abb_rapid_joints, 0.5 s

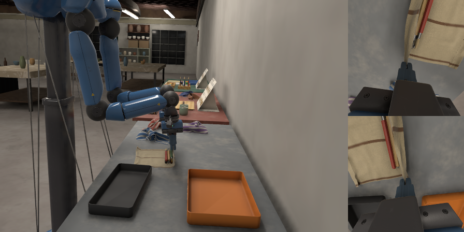R joints -14 3 102 0 -100 -84, 463 -123 896, 8 1 -100, 99 14 8, 2. L joints -20 0 106 -2 -101 -63, 431 99 896, 9 1 -100, -99 -13 -9, 2. Torso joints 768. Base. Camera 523 -1439 1342, -4 97 -22, 100 5 4
T_ROB_R: MoveAbsJ [-13.8,3.4,101.5,-0.3,-100.2,-84.2], vmax, fine, tool0;
T_ROB_R: g_MoveTo 2.4;
T_ROB_L: MoveAbsJ [-19.7,-0.2,105.8,-2.2,-101.0,-63.1], vmax, fine, tool0;
T_ROB_L: g_MoveTo 2.2;
Set_torso [768.2];
Set_base [0.0,0.0,0.0];

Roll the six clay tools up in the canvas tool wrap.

T_ROB_R: MoveAbsJ [-14.0,1.0,103.3,-0.4,-99.5,-83.8], vmax, fine, tool0;
T_ROB_R: g_MoveTo 5.7;
T_ROB_L: MoveAbsJ [-20.5,-1.4,106.0,-2.3,-100.5,-62.5], vmax, fine, tool0;
T_ROB_L: g_MoveTo 5.3;
Set_base [-0.1,0.2,0.0];
